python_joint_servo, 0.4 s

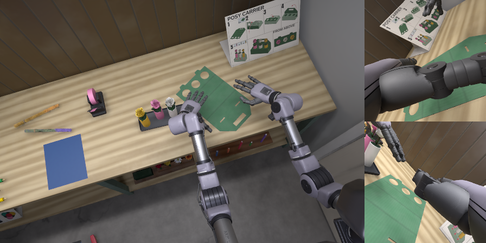R joints 42 -12 60 20 -56 -36, 724 -61 931, 25 18 -95, 77 56 31, 44, tips 64 89 68, 30 143 97, 5 153 102, -16 106 122, -45 124 83. L joints 46 1 56 27 -66 -45, 720 210 915, 14 -1 -99, -76 64 -12, 96, tips 118 1 52, 30 -143 98, 5 -154 102, -20 -145 97, -45 -123 84. Torso joints 486. Base. Camera 244 283 2144, 35 -1 -94, -22 -97 -8
right.servo_j([0.726, -0.211, 1.056, 0.356, -0.970, -0.632])
right.gripper.move(0.044)
right.move_thumb(0.064, 0.089, 0.068)
right.move_index(0.030, 0.143, 0.097)
right.move_middle(0.005, 0.153, 0.102)
right.move_ring(-0.016, 0.106, 0.122)
right.move_little(-0.045, 0.124, 0.083)
left.servo_j([0.803, 0.022, 0.971, 0.473, -1.150, -0.793])
left.gripper.move(0.096)
left.move_thumb(0.118, 0.001, 0.052)
left.move_index(0.030, -0.143, 0.098)
left.move_middle(0.005, -0.154, 0.102)
left.move_ring(-0.020, -0.145, 0.097)
left.move_little(-0.045, -0.123, 0.084)
torso.move(0.486)
base.move(0.000, 0.000, 0.000)

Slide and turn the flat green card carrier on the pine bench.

right.servo_j([0.728, -0.213, 1.069, 0.350, -0.984, -0.624])
right.move_thumb(0.064, 0.088, 0.068)
right.move_index(0.031, 0.143, 0.097)
right.move_middle(0.005, 0.154, 0.101)
right.move_little(-0.045, 0.125, 0.082)
left.servo_j([0.804, 0.022, 0.987, 0.470, -1.165, -0.785])
left.move_thumb(0.119, 0.002, 0.053)
left.move_index(0.030, -0.144, 0.096)
left.move_middle(0.005, -0.153, 0.102)
left.move_little(-0.044, -0.123, 0.084)
torso.move(0.441)
